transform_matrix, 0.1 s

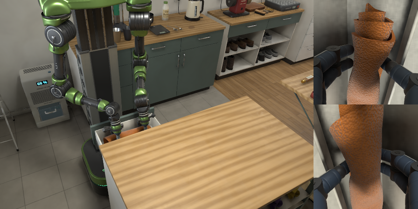R 257 -42 680, -28 0 -96, -96 0 28, 32, tips 0 -24 146, 12 25 147, -12 25 147. L 261 147 679, -27 0 -96, 96 -1 -27, 32, tips 0 24 145, 12 -25 147, -12 -25 147. Base. Camera 1425 -376 1901, -69 37 -62, 46 89 2
right matrix: -0.005 -0.960 -0.281 0.257 -1.000 0.005 0.000 -0.042 0.001 0.281 -0.960 0.680; gripper: 0.032; thumb: 0.000 -0.024 0.146; index: 0.012 0.025 0.147; middle: -0.012 0.025 0.147
left matrix: 0.007 0.962 -0.272 0.261 1.000 -0.007 0.001 0.147 -0.001 -0.272 -0.962 0.679; gripper: 0.032; thumb: 0.000 0.024 0.145; index: 0.012 -0.025 0.147; middle: -0.012 -0.025 0.147
base: 0.000 0.000 0.000

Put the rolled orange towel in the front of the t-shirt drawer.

right matrix: -0.005 -0.960 -0.281 0.259 -1.000 0.005 0.000 -0.042 0.001 0.281 -0.960 0.675; gripper: 0.037; thumb: 0.000 -0.029 0.146; index: 0.012 0.028 0.147; middle: -0.012 0.028 0.147
left matrix: 0.007 0.961 -0.277 0.263 1.000 -0.007 0.001 0.147 -0.001 -0.277 -0.961 0.674; gripper: 0.037; thumb: 0.000 0.029 0.145; index: 0.012 -0.028 0.147; middle: -0.012 -0.028 0.147
